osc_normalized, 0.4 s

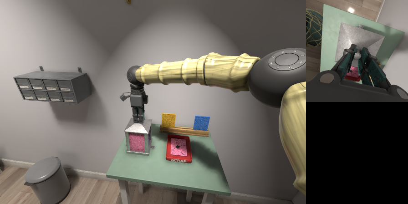R 596 423 198, 0 -1 -100, 92 39 0, 17. Base. Camera 128 48 589, 76 47 -44, 53 -85 0

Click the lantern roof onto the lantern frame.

[-0.001, 0.000, -0.118, 0.000, 0.000, 0.000, 1.00, 0.000, 0.000, 0.000]
